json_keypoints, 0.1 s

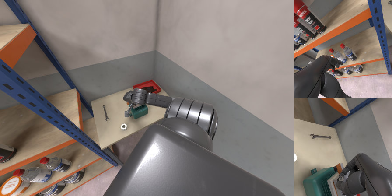R 349 -385 189, 5 -37 -93, 100 0 5, 3, tips 15 31 125, 16 55 125, 6 44 68, -10 40 61, -21 40 55. L 329 198 143, 0 0 -100, -100 8 0, 96, tips 15 12 123, 21 -106 124, 4 -106 125, -13 -107 122, -28 -104 102. Base. Head -58 47. Camera 31 -69 717, 36 -57 -74, -85 -53 0
{"right": {"points": [343.3, -340.4, 300.1, 337.1, -385.0, 188.2, 360.3, -385.0, 189.4], "thumb": [14.5, 30.8, 124.7], "index": [16.2, 54.6, 125.5], "middle": [6.4, 43.5, 68.0], "ring": [-9.5, 40.3, 60.7], "little": [-20.7, 40.1, 55.0]}, "left": {"points": [328.7, 198.4, 262.6, 271.2, 203.0, 142.5, 386.8, 193.4, 142.8], "thumb": [15.0, 12.0, 123.1], "index": [21.1, -105.7, 124.2], "middle": [4.0, -106.2, 125.3], "ring": [-12.6, -106.9, 121.5], "little": [-28.2, -104.4, 102.2]}, "base": [0.0, 0.0, 0.000], "head": [-1.013, 0.827]}

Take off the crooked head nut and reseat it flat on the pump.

{"right": {"points": [343.2, -340.7, 300.0, 338.6, -385.3, 188.3, 358.6, -385.3, 189.3], "thumb": [15.0, 38.6, 122.6], "index": [17.1, 47.0, 123.0], "middle": [6.4, 43.5, 65.8], "ring": [-9.5, 40.3, 58.4], "little": [-20.8, 39.6, 53.6]}, "head": [-1.012, 0.826]}
